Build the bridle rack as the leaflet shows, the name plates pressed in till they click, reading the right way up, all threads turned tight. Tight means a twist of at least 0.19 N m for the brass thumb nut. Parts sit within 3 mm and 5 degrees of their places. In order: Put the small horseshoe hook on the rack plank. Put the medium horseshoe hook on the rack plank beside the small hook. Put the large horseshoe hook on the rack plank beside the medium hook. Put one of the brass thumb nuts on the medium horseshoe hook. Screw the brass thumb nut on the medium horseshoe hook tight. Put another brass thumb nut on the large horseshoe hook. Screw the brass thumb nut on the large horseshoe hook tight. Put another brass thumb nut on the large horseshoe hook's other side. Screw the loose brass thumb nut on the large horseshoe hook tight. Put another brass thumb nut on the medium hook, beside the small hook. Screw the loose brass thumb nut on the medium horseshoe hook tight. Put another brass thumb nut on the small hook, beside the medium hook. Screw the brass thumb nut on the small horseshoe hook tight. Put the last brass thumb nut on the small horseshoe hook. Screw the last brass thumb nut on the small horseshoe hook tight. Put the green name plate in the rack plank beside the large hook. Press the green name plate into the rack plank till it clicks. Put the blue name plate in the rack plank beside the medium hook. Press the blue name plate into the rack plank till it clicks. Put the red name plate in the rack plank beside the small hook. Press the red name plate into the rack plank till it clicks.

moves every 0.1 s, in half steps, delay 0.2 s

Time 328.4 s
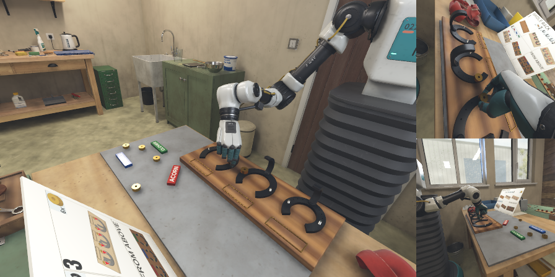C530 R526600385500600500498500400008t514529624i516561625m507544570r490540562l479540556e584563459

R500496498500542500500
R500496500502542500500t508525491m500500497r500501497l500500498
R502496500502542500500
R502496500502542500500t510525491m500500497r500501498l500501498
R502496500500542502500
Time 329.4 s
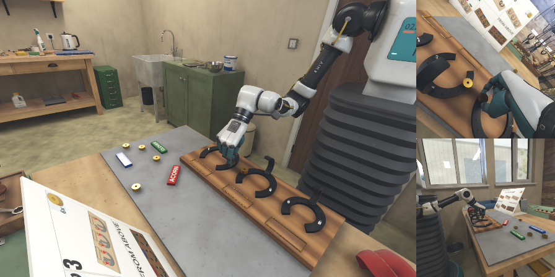C530 R526600385500600499435500424007t508531623i520560625m507545562r490542556l478542551e600570455

R502498498500486500500t519526490
hold
R502496500
Rt518527490
hold
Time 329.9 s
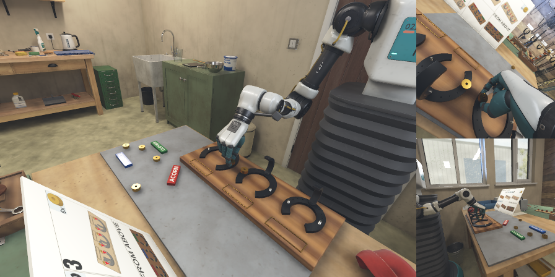C530 R526600386500600500432500426008t510530624i520560625m507545562r490543556l478542551e601571453

Rt509514496i499487495
Rt499500500i500499500
Rt500498500i500502500
Rt501496500i501504500
Rt504491500i500510500m500499503r500499502l500499501
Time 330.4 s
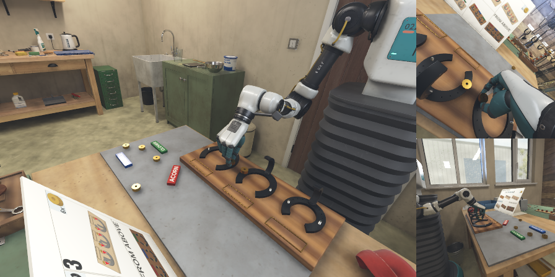C530 R526600385500600500432500426009t508529624i520561625m507545562r490543556l478542551e601571453

Rt505491500i497512500m500498507r500498506l501497503
Rt504495500i496507500m500498508r500499505l501498505
Rt503499500m500499507r500499503
Rt502501500i498499500m500500505r500500502l500500502
Rr500500502l500500502
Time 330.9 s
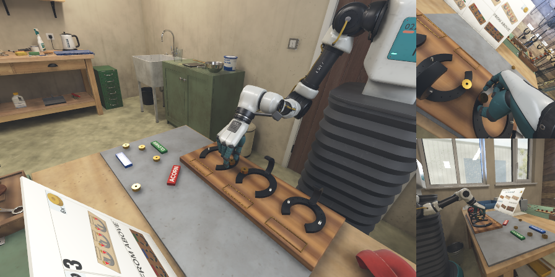C530 R526600386500600500432500427023t514520624i517573625m507543570r490541561l479539555e602571453

R502488498m500501502r500500502
R502472498r500500502l500500502
R490448506500498502500r500500502
R471426517500496500500r500500502l500500502
R444422533500492500500r500500502
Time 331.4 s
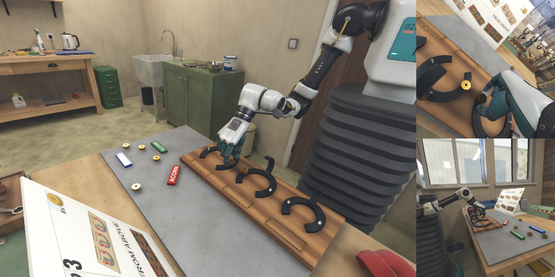C530 R526597386500600500432500427023t515520624i516572625m507544574r490541563l478539558e601571453

R420430546500488500500
R411446554500486500500l501500501
R417456550500488500500
R438466537500490500500
R459476522
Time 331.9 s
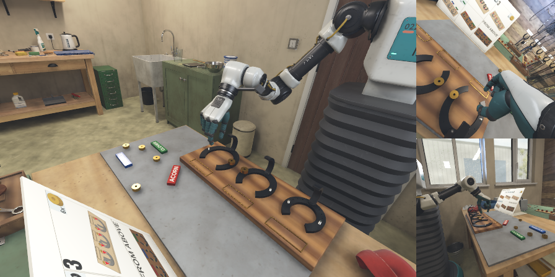C530 R511582395500600500438500421023t515520624i516572625m507544574r490541566l479539560e582560466

R479486511500496500500
R492492504
hold
R502498500500500502500
R502498500
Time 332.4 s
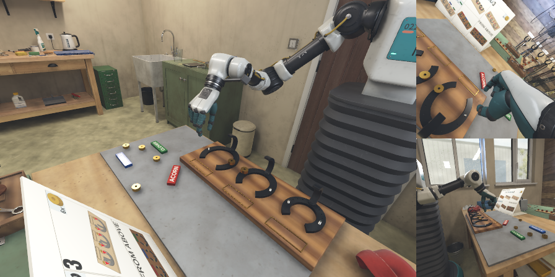C530 R503578399501600500442500419023t515520624i516572625m507544574r490541566l479539560e573551471

hold
hold
B500496502
B500488507
B501478512
B501469516
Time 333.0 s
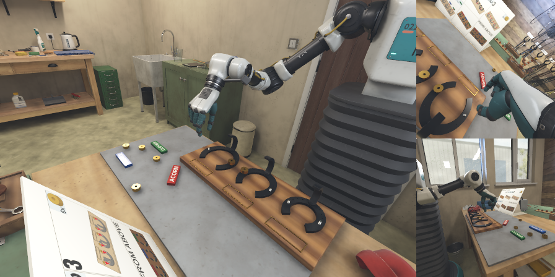C530 R503578399500600500442500419023t515520624i516572625m507544574r490541566l479539560e573551472

B502462519
B502457522
B502453525
B502451526
B503451526
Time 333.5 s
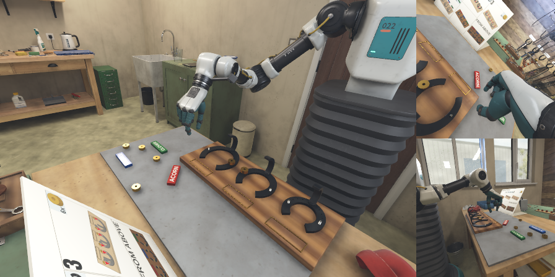C530 R491579401500600500447500415023t515520624i516572625m507544574r490541566l479539560e557551478

B503454525
B502457523
B501462520
B501469516
B501477513
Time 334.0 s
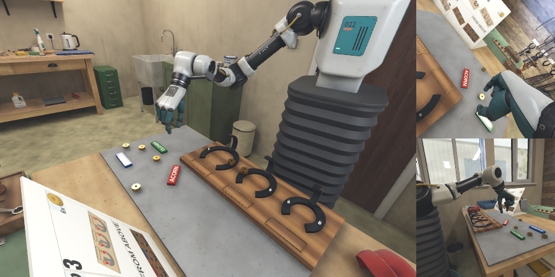C530 R475579402500600500454500411023t515520624i516572625m507544574r490541566l479539560e534551483

B501486508
hold
hold
hold
hold
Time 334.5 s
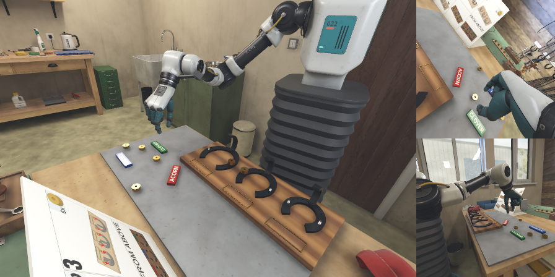C530 R468579402500600500458500409023t515520624i516572625m507544574r490541566l479539560e524551485

hold
R484504507500498500500
R465510514500496500500
R437520525500492500500
R414530534500488500500
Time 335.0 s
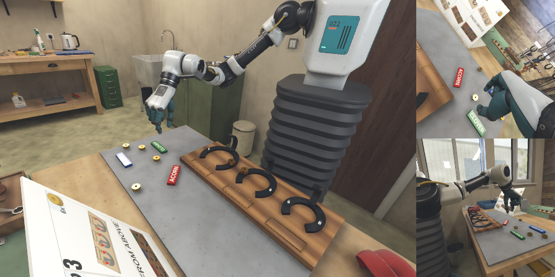C530 R468579402500600500458500409023t515520624i516572625m507544574r490541566l479539560e523551486

R404538537500486500500
R406544537500488500500
R427544528500490500500
R451540520500494502500
R478534509500496502500
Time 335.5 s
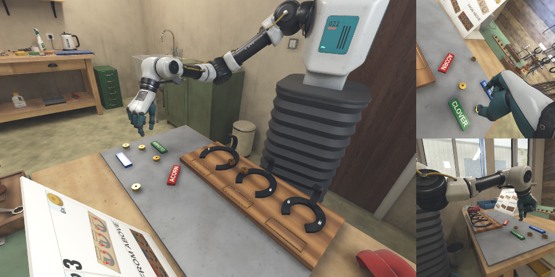C530 R448587409501600500466500406023t515520624i516572625m507544574r490541566l479539560e517545482

R492524506
R500514502
R502506502
hold
R504498500
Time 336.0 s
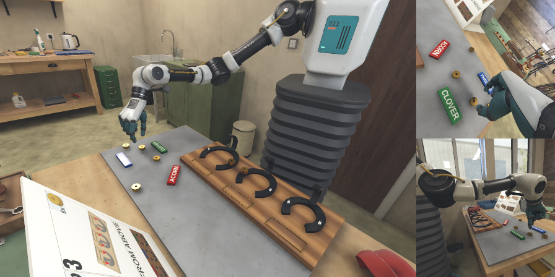C530 R441595412500600500469500405023t515520624i516572625m507544574r490541566l479539560e516545475

hold
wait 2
R506508502
R508522502
R510538502
R508542502
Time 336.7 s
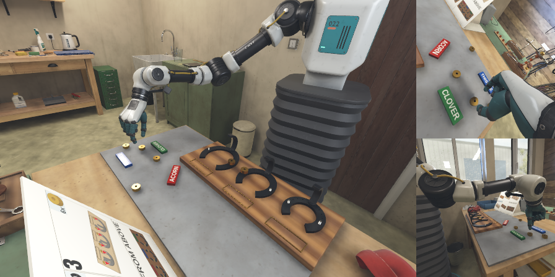C530 R441596412500600500469500405023t515520624i516572625m507544574r490541566l479539560e516545475

R506538502
R506526502
R504514500
hold
R502500500
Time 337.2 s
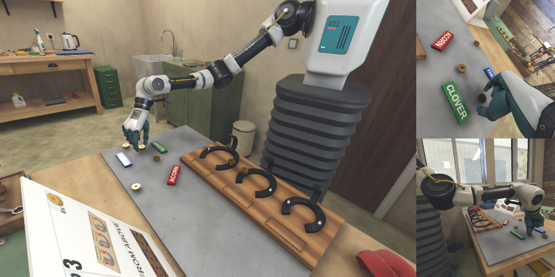C530 R442605412500600500469500405023t515520624i516572625m507544574r490541566l479539560e518547473

hold
hold
hold
Rt500504501i499495500
hold
Rt500504500i500495500
